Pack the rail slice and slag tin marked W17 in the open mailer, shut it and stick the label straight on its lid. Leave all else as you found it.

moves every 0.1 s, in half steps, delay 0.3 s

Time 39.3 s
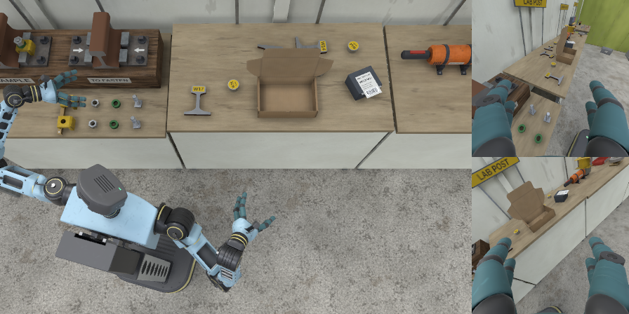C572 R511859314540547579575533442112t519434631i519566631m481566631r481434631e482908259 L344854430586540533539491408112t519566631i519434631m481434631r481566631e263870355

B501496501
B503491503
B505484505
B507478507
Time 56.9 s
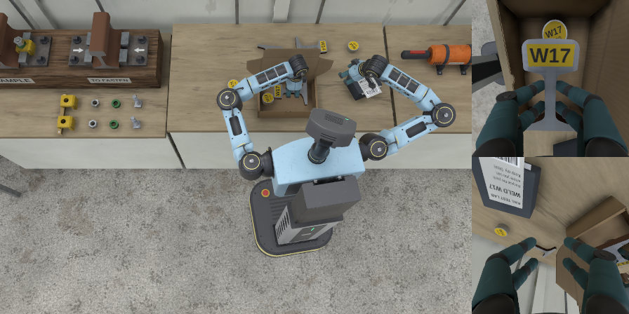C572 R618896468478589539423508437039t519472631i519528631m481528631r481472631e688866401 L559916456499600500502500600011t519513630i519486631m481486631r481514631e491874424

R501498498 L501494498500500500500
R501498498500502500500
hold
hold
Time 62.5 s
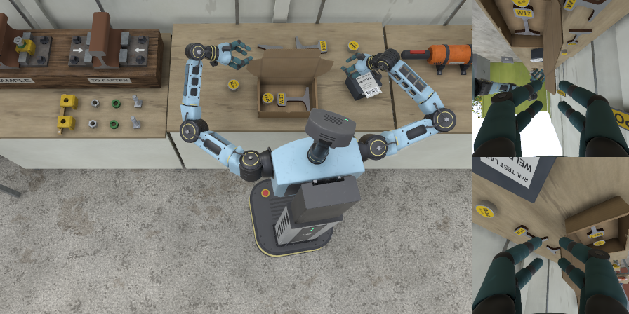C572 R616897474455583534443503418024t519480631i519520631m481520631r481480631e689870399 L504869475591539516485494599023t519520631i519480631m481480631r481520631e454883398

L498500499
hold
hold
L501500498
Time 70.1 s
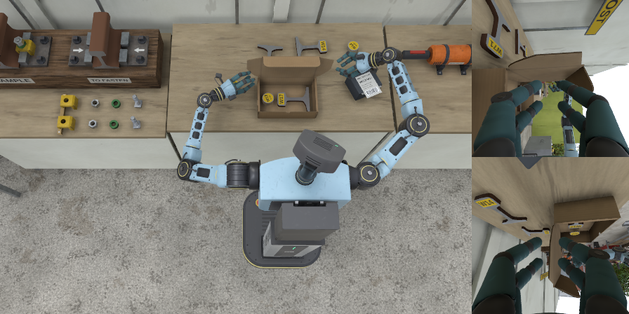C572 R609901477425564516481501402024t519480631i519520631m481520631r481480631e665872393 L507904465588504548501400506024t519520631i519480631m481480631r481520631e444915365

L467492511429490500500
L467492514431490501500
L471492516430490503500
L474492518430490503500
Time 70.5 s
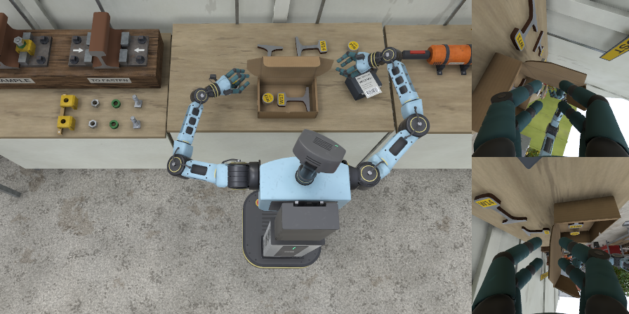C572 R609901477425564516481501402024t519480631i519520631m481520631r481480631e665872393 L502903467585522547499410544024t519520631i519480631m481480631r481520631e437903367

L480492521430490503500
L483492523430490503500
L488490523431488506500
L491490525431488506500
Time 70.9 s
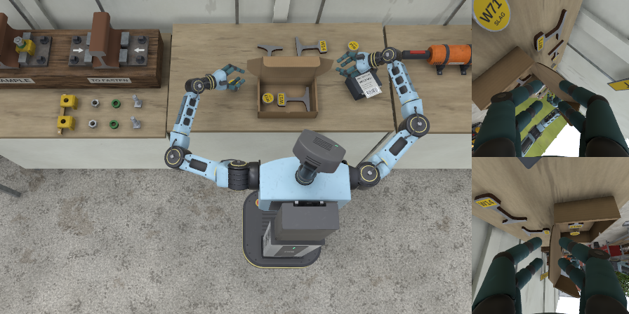C572 R609901477425564516481501402024t519480631i519520631m481520631r481480631e665872393 L497902470583541539497434575024t519520631i519480631m481480631r481520631e437896375

L496490528433486507500
L499492531433486507500
L506494531442486507500
L510494528451486506500
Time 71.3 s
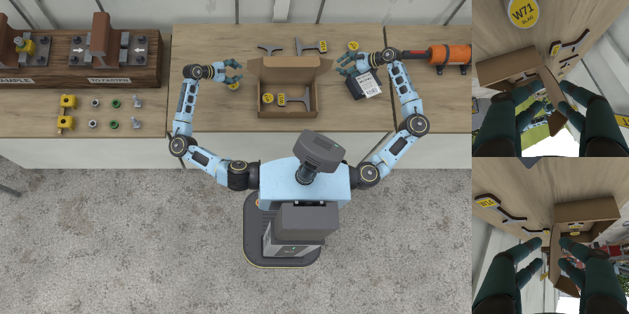C572 R609901477425564516481501402024t519480631i519520631m481520631r481480631e665872393 L495902474580555525493468594024t519520631i519480631m481480631r481520631e443892387

L510496519470488504500
L506498510485494503500
hold
hold
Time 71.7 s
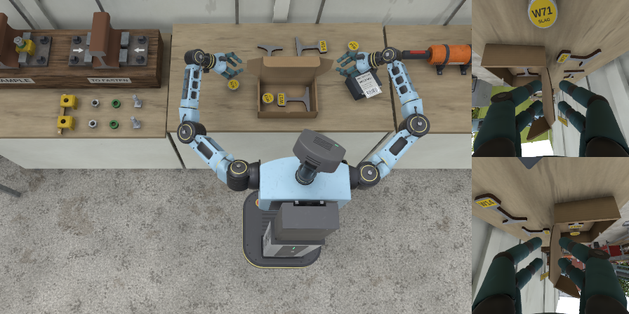C572 R609901477425564516481501402024t519480631i519520631m481520631r481480631e665872393 L496901479577563513486497599024t519520631i519480631m481480631r481520631e451887398

hold
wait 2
L500498496
L501498494
hold
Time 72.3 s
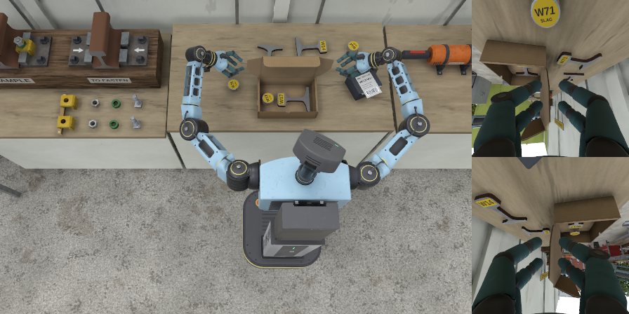C572 R609901477425564516481501402024t519480631i519520631m481520631r481480631e665872393 L496901480576564512485499599024t519520631i519480631m481480631r481520631e452887399

hold
hold
L501498498
hold
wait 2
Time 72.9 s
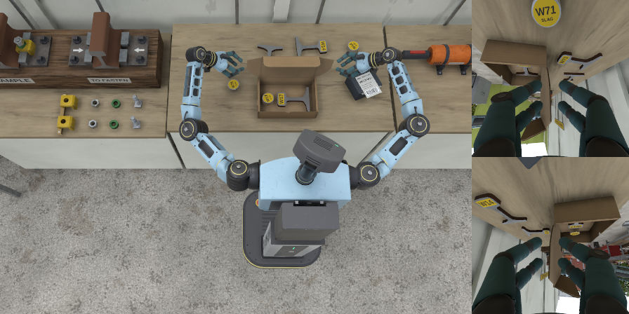C572 R609901477425564516481501402024t519480631i519520631m481520631r481480631e665872393 L496901479576564512485499599024t519520631i519480631m481480631r481520631e452887398

hold
R481498501498500499500t500501500i500499500m500499500r500501500 L519498499497500501500t500498499i500503499m500504499r500497499
R461498504496500500500 L538498502496498500500t500494498i500509497m500509497r500492497
R442498507493498501500 L559498505493498501500t500498499i500503499m500503499r500498499
R433500509493500501500t500505500i500495500m500496500r500505500 L565500506493498501500t500495499i500507498m500508497r500493498
R434498508495502502500t500504500m500496500 L564500503t500498502i500500502m500500502r500499502
R442498503496506500500t500504499i500494499m500495499r500505499e481490515 L558498497497492501500m500500502
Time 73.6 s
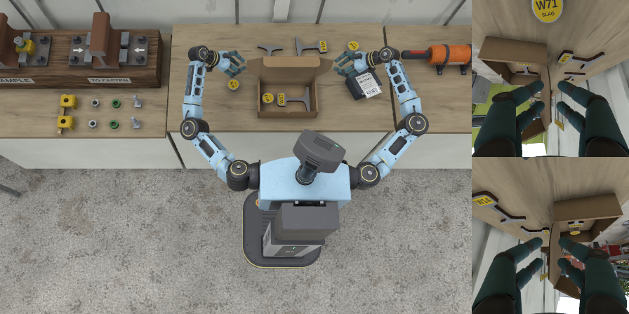C572 R604901478425565514481499402022t519481631i519520631m481519631r481481631e663872395 L501901480576564511484501599015t519517630i519485629m481485630r481516629e454887400

R458498493498522499500t500510496i500485494m500485494r500514494 L541498491499478502500t500496499i500507499m500506499r500494499
R476498485499538497500t500503499i500496499m500496499r500504499 L524498486499460502500t500487494i500521491m500520491r500480491
R488496480501552498500t500505498i500492497m500492497r500508497 L511498479500448500500t500501500i500499500m500498500r500501500
R490496476501558498500t500496502i500507503m500506503r500494503 L509496475500442500500m500494502r500507503
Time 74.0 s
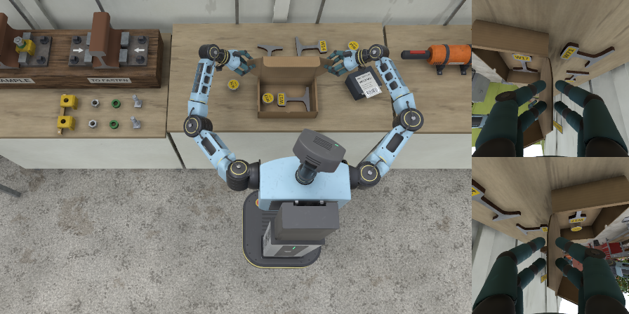C572 R594901479426565515477496403009t519487630i519512630m481513630r481488630e660870398 L511901481574565513480503598011t519514631i519487631m481487631r481513630e455888401

R489496474501562498500t500496502m500507503 L510496473500438500500t500505502i500488504m500493502r500509504
R487498473500562500500t500496502m500507504 L510498473500438500500t500502501i500494502r500505502
R487498474500562500500m500505502 L512498474502438501500i500498501
R483498473500562500500t499499500i500503500m500504501r500497500 L514498474500438500500t499500500i500499500m500498500r500502500
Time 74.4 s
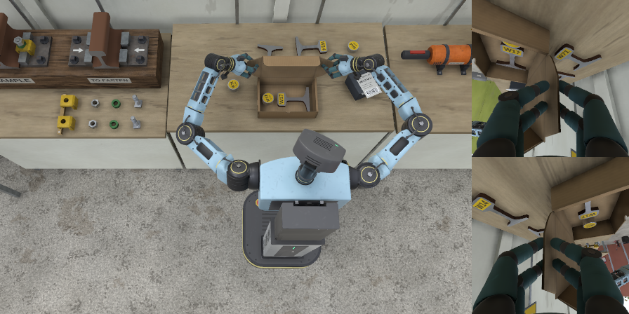C572 R593901477435566537448497414010t519485631i519511630m481513630r481489630e667867390 L513901478566567535451503587012t519516631i519487630m481486631r481513631e446889392

R481498472498562499500i500502500 L520498472499438502500t500499499i500499500
R477498471498562499500t500501499i500503500m500502499r500497500 L523498469499440502500t500499499i500497500m500498500r500502500
R469496469501556498500t500503498m500499499e474460518 L531496469500446500500t500497499
R463494468503550499500t500502498i500504500m500500499r500496500e465460527 L539494466500452500500t500498499i500496500m500497500r500503500
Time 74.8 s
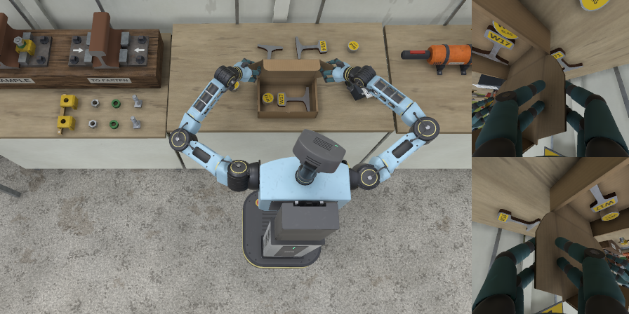C572 R591901473453567557422498438020t518479633i519515631m481519632r481485631e669861385 L514901475549567556423502564019t518521632i519485631m481482631r481516631e441887387

R454494471503538499500i500503500e461468534 L545494467500462500500t500497498
R450494475500528500500t500504498i500502500e458472536 L549494472500472500500t500496498
R449496481500520500500t500506498e454480539 L550496479500480500500t500494498
R453496490500516500500t500508498 L548498487500486500500t500493498m500501500
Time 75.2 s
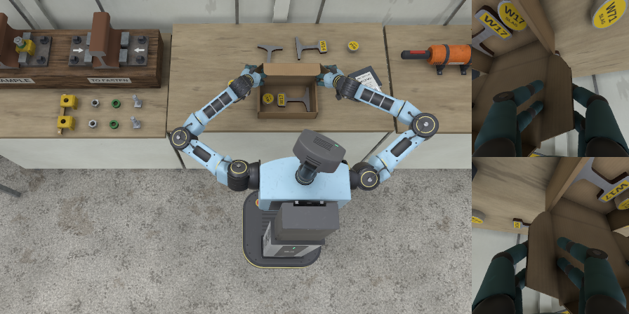C572 R586901469471567568408499462026t518476632i519519631m481519631r481481631e665855388 L519901470531567567409501541026t518523632i519481631m481480631r481518631e443887390

R464498494t500504498i500498499m500497499r500502499 L536498492500490500500t500495498i500504499m500504499r500494498
Rt500504499i500492498m500491497r500515496 Lt500494498i500510497m500510497r500482495
Rt500506498i500486495m500485495r500527492 Lt500493498i500514495m500514495r500473492
Rt500511497i500480492m500480492r500537487 Lt500490497i500516493m500516493r500468489
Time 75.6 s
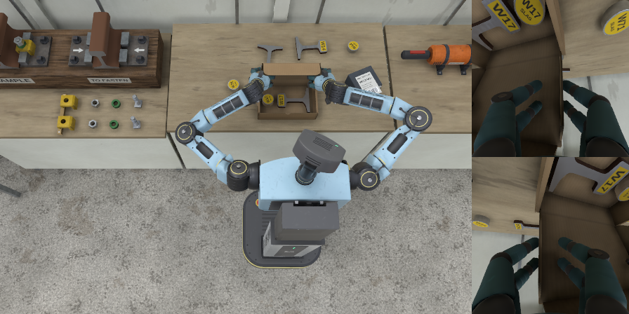C572 R579900467478567571404499472025t518478631i519519631m481519631r481471632e659852394 L525900468523567571405501531025t519522631i519481631m481480631r481528633e449888395

Rt500513496i500481491m500482491 Lt500492498i500511496m500511496r500470490
R496500500i500492496m500492496r500531490 L508500498t500497499i500503499m500503499r500478494
R508500502498492499500t500503499i500502501m500504502r500524493 L494500503499510502500t500502501i500496502m500496502r500493499
R523500508498486499500t501500500i500506503m500511506r500519495 L477500508499516502500t500503501i500494502m500494503r500501500
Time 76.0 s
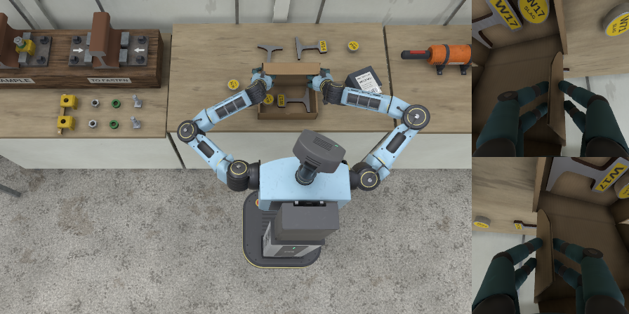C572 R579900467479567572404499473002t518484629i519503625m481500624r481472632e658852394 L526900468522567571404501529004t519517630i519496625m481495625r481528633e449889396

R541500513500482500500t500498501i500507503m500512506r500515497 L457500516500518500500m500495502
R551500514500482500500i500505502m500506503r500507499 L446502516498520499500m500496501
R552498501501482498500t499500500i500499500m500497499r500497501 L444500503498518499500t500503500i500496501m500496501r500503500
R548498483501484498500t500501499i500497498m500494496r500489502 L450498484500516500500t500510500i500484502m500485502r500509499
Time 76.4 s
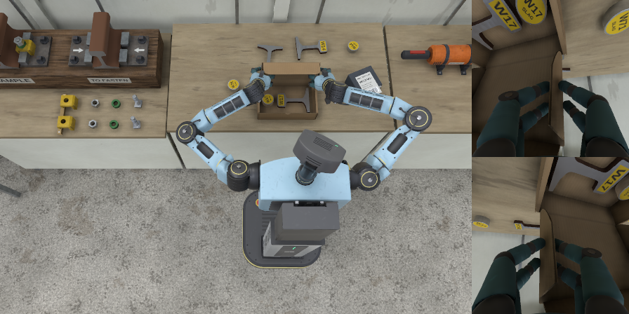C572 R582901468475567570405498468006t519485629i519507627m481506627r481482631e661853392 L523900469526567570406501535011t519520631i519492627m481492627r481528633e447888393

R542498457500486500500t500498499i500499498m500496496r500488501e541514449 L458496459500514500500t500510500i500481503m500482502r500505499
R539496441500486500500t500496500i500503499m500498497r500489501 L465496442500514500500i500483503m500484502r500501499
R539494444501482503500t500486501i500518503m500518502r500488500 L464496444501518498500t500503500m500490501
R543494458503474504500t500484502i500520504m500525504r500494500 L458494459504526497500i500494501m500494501r500497499
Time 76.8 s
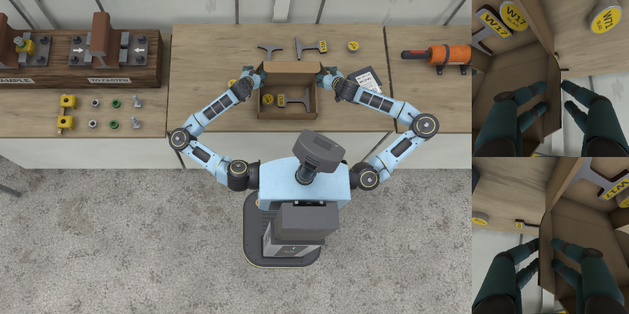C572 R588901467469567568408499460008t518483629i519507627m481508628r481478631e667856387 L515901468532567567410501543025t519526631i519484629m481484629r481533632e442887387

R554494479506464506500t500491501i500518503m500521504r500498499 L446494482506538494500
R562494499509454509500i500511502 L437492502510548490500
R562494520511448513500 L437492523512552486500
R558494536513444514500i500503501m500502501 L445492538513554484500
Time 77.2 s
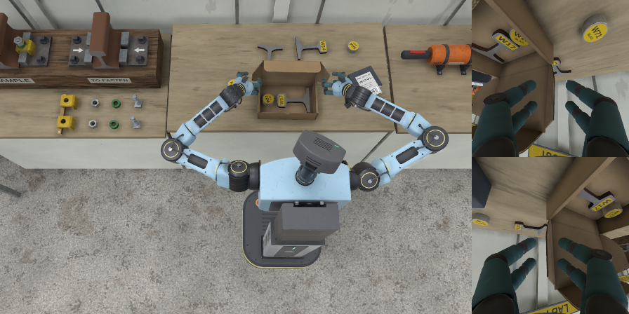C572 R596900459459565564415498447040t518468631i519525630m481526630r481468632e676862373 L509900460543565562417502556044t519530631i519470631m481470631r481532631e433883373

R546498550515442515500 L455496553513556484500
R537500558514444517500 L468500560511556483500
R524500556512450516500i500501500 L477502556510550485500
R516498545510460515500 L485502544508540489500
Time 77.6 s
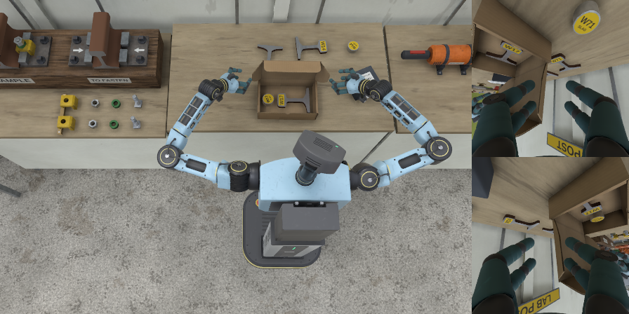C572 R604899462439560553432496427045t518469631i519530631m481530631r481469631e679866368 L500899464562559551434504575045t519530631i519470631m481470631r481531631e431882369

R509496525509474509500 L491500525507526492500
hold
hold
hold
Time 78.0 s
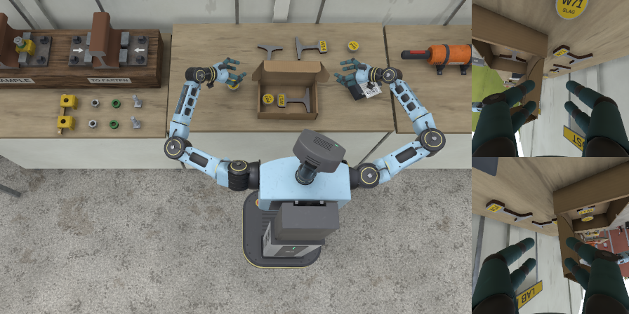C572 R608900471422551536456496410046t518469631i519531631m481531631r481469631e675869378 L497899473579551533459504591045t519530631i519470631m481470631r481531631e438889381

hold
hold
hold
L501500498
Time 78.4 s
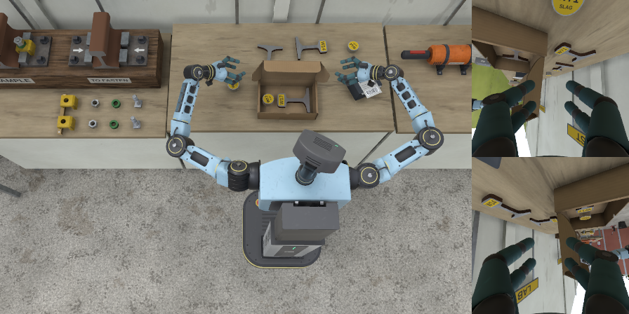C572 R608899472421550535458497409046t518469631i519531631m481531631r481469631e675870379 L496899473580550532461503592045t519530631i519470631m481470631r481531631e439890382

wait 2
R480500507507490504500 L519500506506510497500
R462502516516480509500 L539502517515520492500
R442504519522470510500 L558504523519530490500
R435506515522466510500 L565504522521534491500
R432504500515462506500 L569502503515538492500
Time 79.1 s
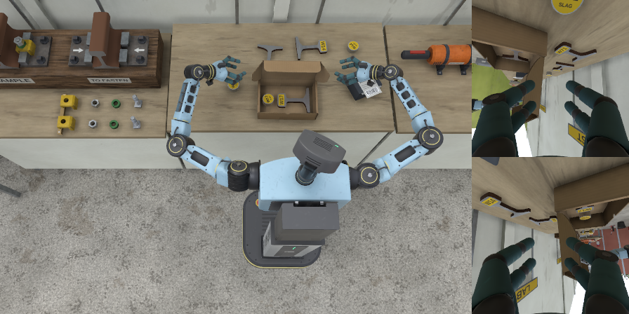C572 R606899472418547533462499407046t518469631i519531631m481531631r481469631e674870381 L499899474583548530465501594045t519530631i519470631m481470631r481531631e441891384

R433502484510458503500e456504556 L569500485511542497500
R432500479508448498500 L570502476509550500500
R432500479515442494500t500504500i500496500m500497500r500504500 L568502475513558505500t500497500i500503500m500503500r500496500
R443506471527448492500t500506499i500490498m500491498r500510498 L558506468526554507500t500495500i500509499m500508499r500491499
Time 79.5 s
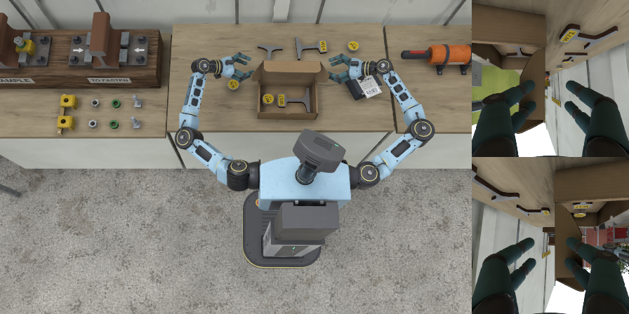C572 R595900473411541519482507402046t518469631i519531631m481530631r481469631e668873390 L510900476590542516485493599045t519530631i519470631m481470631r481531631e448894393

R458512457541460491500t500514497i500477494m500479494r500522494 L545510454539546508500t500486497i500521494m500520495r500479495
R474520443557476492500t500521494i500469488m500470488r500531488 L527518442556530505500t500479494i500531488m500530489r500470489
R487526436566486492500t500497502i500505502m500507502r500496502 L513524434566516504500t500503501i500495501m500494502r500504501
R494532435571494495500t500490503m500515504r500488504 L502532433572508501500t500510503m500487504r500512503
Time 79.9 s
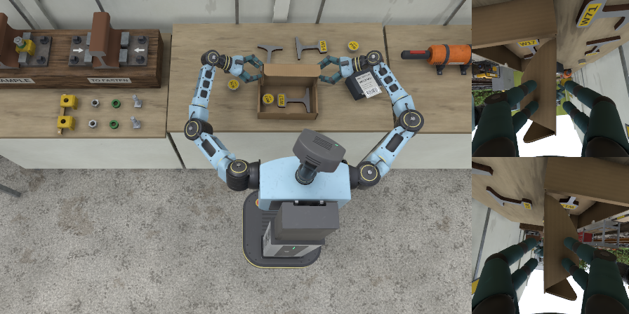C572 R586901469410544498512520403030t518476630i519522630m481521629r481477630e661873397 L520901471590544494516481597030t519524630i519478630m481478629r481523630e456894400

R499540438573498496500m500521505r500483505 L496540436573502499500m500481505r500518505
R505546446574500497500i500510502m500516503r500488503 L492548443574502497500m500486503r500513503
R508550452573500496500r500494501 L490550451573500499500m500491501
R509546459565500497500 L490548460566500500500
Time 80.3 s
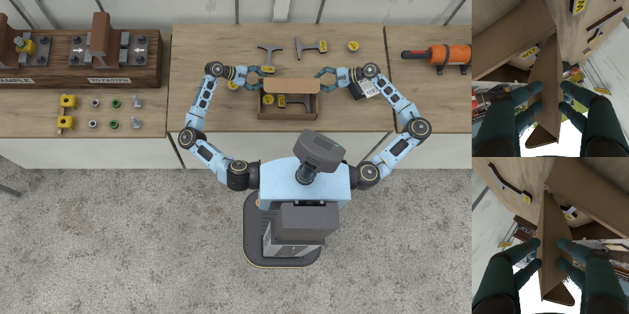C572 R584906459411545510518554418032t518474631i519523631m481526631r481472631e670876387 L521906461589546505523446581033t519526631i519477630m481474631r481527631e446899388

R507540470554500497500m500501500r500502500 L491540470555500500500m500498500r500499500
R506526481535500498500m500499500r500505499 L494528481537500499500m500501500r500496499
Rm500497500r500506499 Lm500503500r500494499
Rm500496500r500508499 Lm500505499r500493498
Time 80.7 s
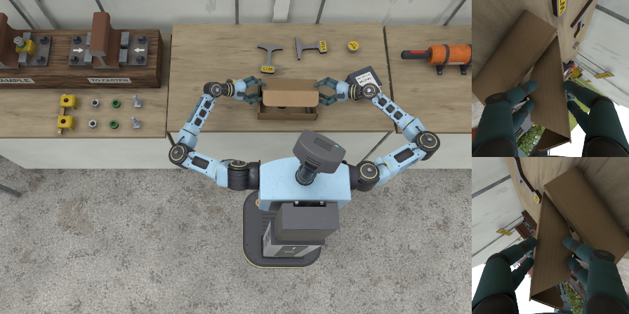C572 R585913454412540526519579441037t518473631i519527631m481535632r481465632e676880378 L519913455589540521522422558037t519527631i519473631m481466632r481535633e440901376

Rm500494499r500509498 Lm500506499r500491498
Rm500492499r500510498 Lm500508499r500490498
Rm500491498r500511498 Lm500509499r500489498
Rm500489498r500512498 Lm500511499r500487498
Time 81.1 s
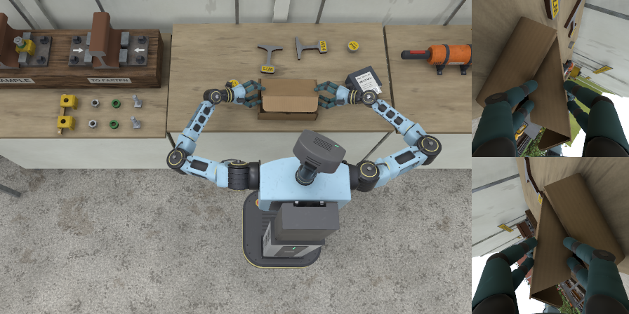C572 R586916452412538530519585450038t518473631i519527631m481535632r481466632e677881374 L519916454589538525522415548037t519527631i519473631m481466632r481534632e438902371

Rm500488498r500513498 Lm500512498r500486498
Rm500486498r500515497 Lm500513498r500485497
Rm500485497r500516497 Lm500515498r500483497
Rm500484497r500517496 Lm500516497r500482497
Rm500482496r500518496 Lm500517497r500481496
Rm500481496r500519496 L486494501500500500500t500514500i500486500m500503498r500494498
Rm500479496r500520496 L464486508497502501500t500520500i500480500m500495499r500503500
Rm500478495r500522495 L447470510488500509500m500493499r500505500
Rm500477495r500523495 L445450509472498521500m500491500r500509500
Rm500476494r500524494 L460434503461494534500m500491500r500511500
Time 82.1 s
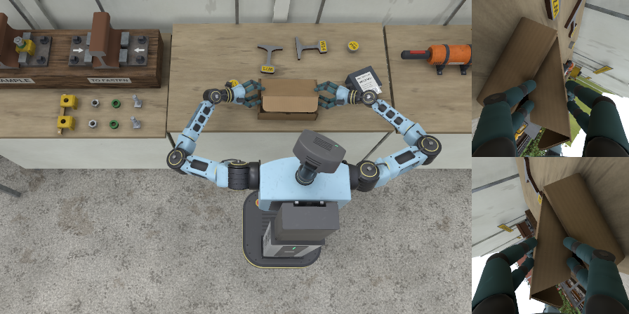C572 R586916452412538530519585450038t518473631i519527631m481534632r481467632e677881374 L517915455589538525522416549058t519538632i519464631m481465631r481533631e437902371

Rm500474494r500525494 L482426495457488538500m500493500r500509500
Rm500473493r500526493 L508424486456484540500
Rm500472492r500527493 L529426480458480539500
Rm500471492r500528492 L550430475461478538500
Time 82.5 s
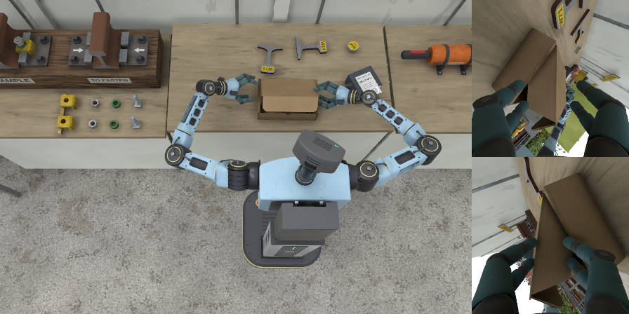C572 R586916452412538530519584450038t518473631i519527631m481534632r481467632e677881374 L510907455582555518532430564076t519547631i519454631m481455631r481544631e437895376

Rm500469491r500529492 L566436470463476539500
Rr500520493 L583444465463474539500
Rm500493497r500513495 L597454464463472539500
Rm500499500r500510496 L610466462466468538500
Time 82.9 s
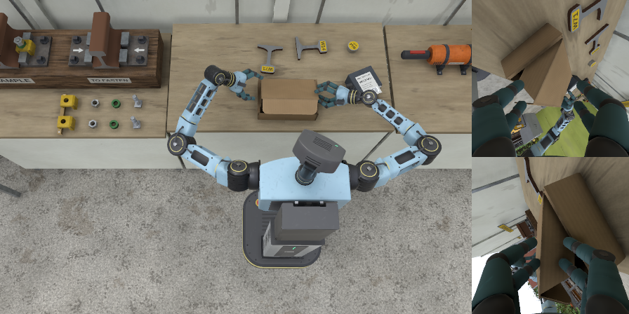C572 R586916452412538530519585450038t518473631i519527631m481513627r481482629e677881374 L516896452566574512537455581077t519547631i519453631m481453631r481546632e442888388

Rm500502502r500508497 L622482459467466539500
Rm500506503r500506498 L629502459471462537500
Rm500509504r500504499 L632524462474458536500
Rm500511504r500501499 L611544471480458528500t500498500i500504500m500504500r500498500
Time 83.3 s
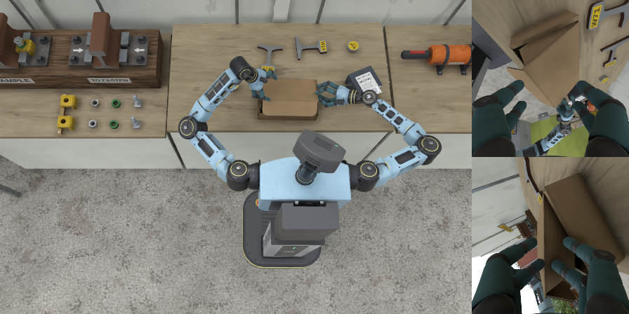C572 R586916452412538530519585450038t518473631i519527631m481510626r481484629e677881374 L532890446546589504529480594077t519547631i519453631m481453631r481546631e456880403

Rm500512504r500499500 L578562483489464521500t500493500i500511500m500511500r500490500
R496500498m500512503r500497501 L543568492496474512500t500497500i500505500m500504500r500497500
Rm500510502r500496501 L519568499t500501500i500499500m500499500r500500499
R505492498m500508501r500495501 L504558500510494503500t500501500i500498500m500498500r500501499
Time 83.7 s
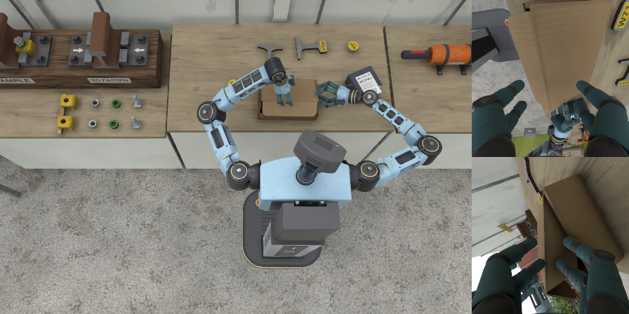C572 R586916452412538530519585450038t518473631i519527631m481519630r481483629e677881373 L551896441529596501509496600071t519544631i519457631m481457631r481544632e472876412

R525478500m500506500r500495501 L501546498525498500500t500499500i500498500
R555464500500504496500t500505500i500495500m500495500r500498501 L497534496537500499500i500504500m500504500r500496500
R585452498499512486500m500495500r500498501 L497528494542500498500t500494500i500511500m500510500r500491500
R608454497496522473500i500495500m500494500 L498524495545502497500
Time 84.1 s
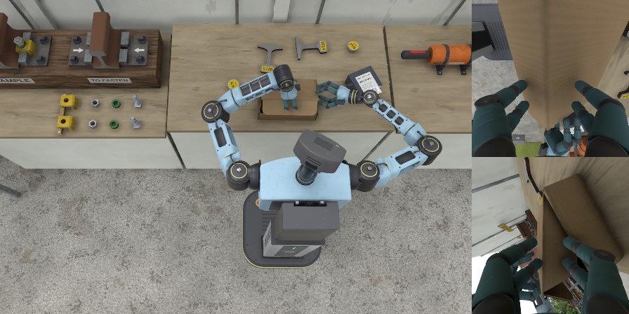C572 R588915452412538530519584450038t518473631i519527631m481529631r481477630e678881373 L554906442526596507503492600069t519543631i519458631m481458631r481542631e473880412

R621466495490532463500t501500500i500499499m500498499r500500501 L499522497545500497500t500494499i500511499m500509499r500491499
R629480493484538455500t500504499i500492498m500492498r500508498 L498520499542500498500t500493499i500510499m500508499r500492499
R632494492479540450500t500501500i500499500m500497500r500503500 L499518502539500499500t500492499i500509499m500508499r500492499
R635502491477540446500t500504499i500493498m500493498r500506498 L497518501535500498500t500492499i500508499m500507499r500493499
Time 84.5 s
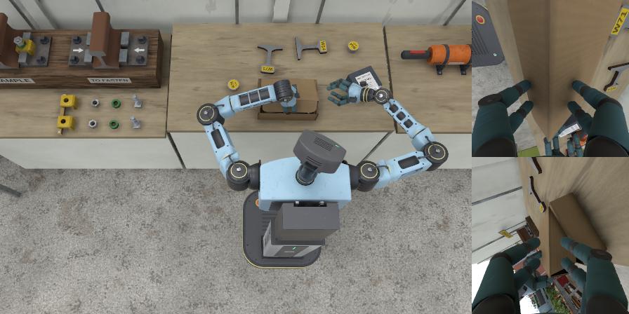C572 R604908452421548537524581446028t518478631i519522631m481524631r481476631e681877363 L554910442526592530503468595056t519538631i519466631m481467631r481534631e468882410

R634508493477540446500t500499501i500502501m500501501r500499501 L497520496528502499500t500493500i500508500m500506500r500494500
R633510495478538445500 L498524492523502499500t500498500i500503500m500501500r500499500
R632512496478536447500 L497526489519500499500t500503500i500498500m500497500r500503500
R619508499483530452500 L497524489504500500500t500505500i500496500m500494500r500505500
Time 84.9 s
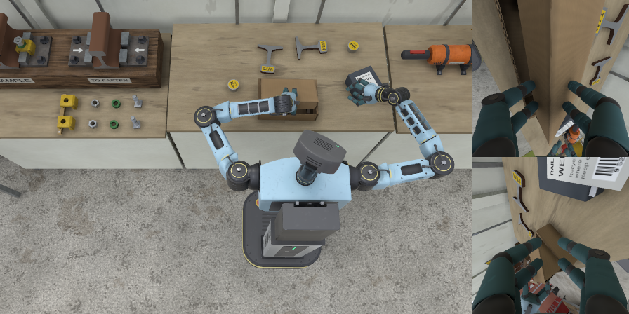C572 R626909451446572544532566432021t519480630i519518630m481519630r481481630e683874355 L554913442527583548502449586044t519532630i519471630m481475630r481526630e465884408

R598506501487522461500 L498514492479500500500
R567502502492514473500 L498508492459500500500i500498500r500503500
R536502501 L499504493447500501500
L499508493449500502500
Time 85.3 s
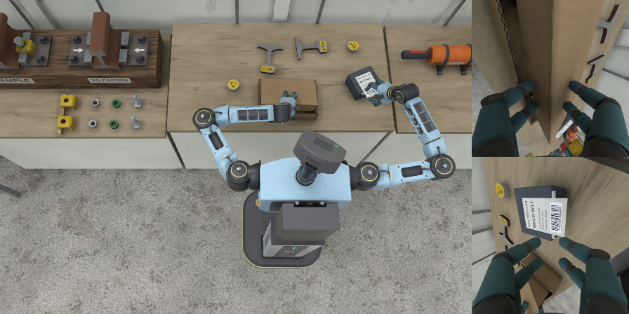C572 R647911451475587543534550420026t519479631i519520631m481521631r481479631e683874354 L554917441527581552503446584052t519536630i519468630m481471630r481530630e464886407

L499516493454500500500i500503500
L498522492464500499500i500501500
R499498497498500499500 L498526492473500499500
L498528495
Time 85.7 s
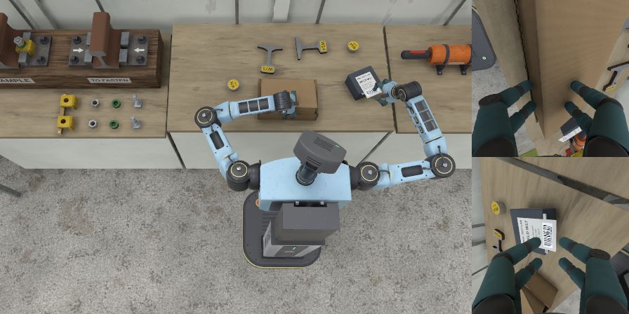C572 R651911451482589542534546418026t519479631i519521631m481521631r481479631e683874355 L554918439526592531503468595054t518537630i519467630m481470630r481531630e466885408

L498528495491500500500
R496498498 L498524495
Lt500498500
hold
